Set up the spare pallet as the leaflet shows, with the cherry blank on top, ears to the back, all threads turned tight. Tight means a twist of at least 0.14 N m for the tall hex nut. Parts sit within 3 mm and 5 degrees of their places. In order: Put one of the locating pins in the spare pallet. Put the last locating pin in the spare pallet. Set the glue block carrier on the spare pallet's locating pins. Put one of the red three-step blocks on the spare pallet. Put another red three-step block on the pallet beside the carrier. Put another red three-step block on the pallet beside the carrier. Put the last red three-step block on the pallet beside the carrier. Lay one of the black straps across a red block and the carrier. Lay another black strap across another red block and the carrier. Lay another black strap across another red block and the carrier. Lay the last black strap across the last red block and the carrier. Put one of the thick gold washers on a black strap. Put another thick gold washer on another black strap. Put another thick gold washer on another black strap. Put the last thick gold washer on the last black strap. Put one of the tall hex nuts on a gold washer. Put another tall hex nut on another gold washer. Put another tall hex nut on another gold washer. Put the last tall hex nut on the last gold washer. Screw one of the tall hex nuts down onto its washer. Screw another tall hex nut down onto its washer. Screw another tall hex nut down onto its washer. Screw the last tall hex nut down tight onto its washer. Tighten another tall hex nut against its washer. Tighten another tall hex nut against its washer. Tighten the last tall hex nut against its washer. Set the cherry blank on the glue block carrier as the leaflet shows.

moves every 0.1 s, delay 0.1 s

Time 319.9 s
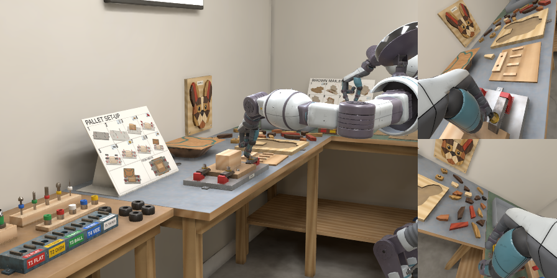C511 R681591982500600500425500566014t522534653i523582655m508555593e812569984 L538630813499600501536501407000t515435645i525434654m509444578e616577701

Lt509486492i507532483
L504500497t509488493i507530485m500501501
L505500497499501499500t507502499i504516493m500500503
Lt504519505i501496501m500501507
Lt502528506i500487503m500501513
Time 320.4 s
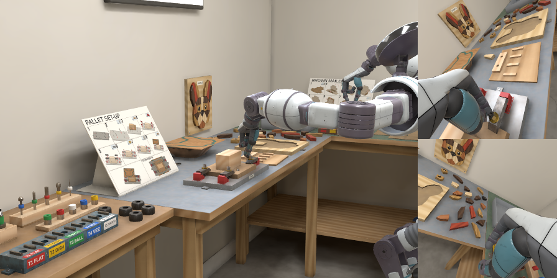C511 R681591981500600500425500566014t522534653i523582655m508555593e811569984 L538629813499600501536501407000t514436644i525432654m509444579e617577701

Lt503526506i499486502m500502510
Lt506519505i499490501m500500507
L500498500t504506502i498497499m500500503
L499492501t502500501i498502499
